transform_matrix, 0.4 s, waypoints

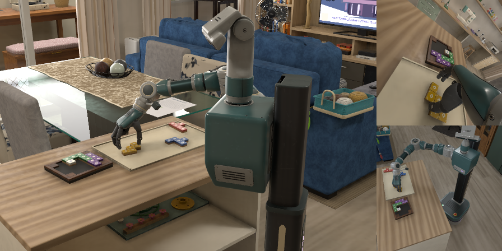R 571 -350 52, 1 0 -100, 70 72 0, 67, tips 15 5 125, 24 87 126, 6 87 126, -10 40 66, -21 39 60. Base. Camera -241 1220 788, 32 -88 -35, -94 -34 0
matrix: -0.717 0.697 0.005 0.571 0.697 0.717 0.002 -0.350 -0.003 0.005 -1.000 0.052; gripper: 0.067; thumb: 0.015 0.005 0.125; index: 0.024 0.087 0.126; middle: 0.006 0.087 0.126; ring: -0.010 0.040 0.066; little: -0.021 0.039 0.060
base: 0.000 0.000 0.000

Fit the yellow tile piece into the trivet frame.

matrix: -0.720 0.694 -0.006 0.571 0.694 0.720 -0.004 -0.350 0.002 -0.007 -1.000 0.027; middle: 0.006 0.088 0.126; ring: -0.010 0.041 0.066; little: -0.021 0.039 0.059
